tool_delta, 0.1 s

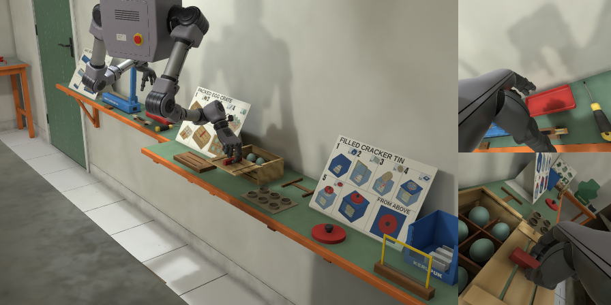R 21 855 2086, 1 100 -2, 63 -2 -77, 13, tips 15 33 124, 22 60 125, 5 60 125, -12 42 56, -28 39 51. L -428 727 2802, 0 100 0, -52 0 -86, 96, tips 15 12 123, 26 -105 124, 5 -106 125, -16 -106 122, -40 -102 103. Base. Camera 956, 0 37 93, 100 0 0

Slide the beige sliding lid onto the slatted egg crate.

R505500499500500499488t502519493i499491497m500490496r500499500l500500500 L500500500 B500500500
